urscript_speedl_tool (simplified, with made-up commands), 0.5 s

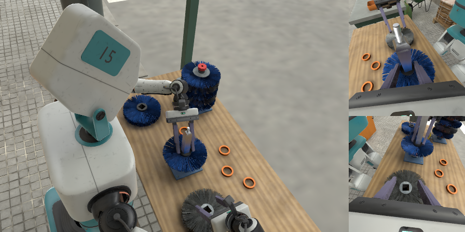R 178 977 451, -32 71 63, 89 0 46, 75. L 99 967 685, 14 71 -69, -98 0 -20, 50. Base. Camera 1078, 4 74 67, 100 -6 0

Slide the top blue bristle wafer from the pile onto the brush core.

right: speedl(in_tool([0.000, 0.000, 0.000, 0.00, 0.00, 0.00]), a=5)
right: rq_move(106)
left: speedl(in_tool([-0.033, 0.000, 0.033, 0.00, 0.01, 0.00]), a=5)
left: rq_move(111)
set_base([0.000, 0.000, 0.000])
